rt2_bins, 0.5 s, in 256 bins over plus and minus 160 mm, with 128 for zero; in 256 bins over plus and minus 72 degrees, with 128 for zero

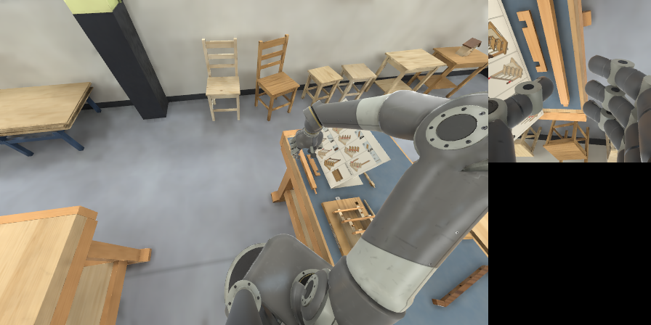R 580 277 185, 23 -2 -97, -58 80 -15, 36, tips 0 -31 176, 30 29 178, 0 29 178, -30 29 178. Base. Camera -5 200 868, 42 33 -84, 62 -78 0

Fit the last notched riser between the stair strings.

0 92 148 105 130 148 143 194 128 128 128 128 128 128 128 128 128 128 128 128 128 128 128
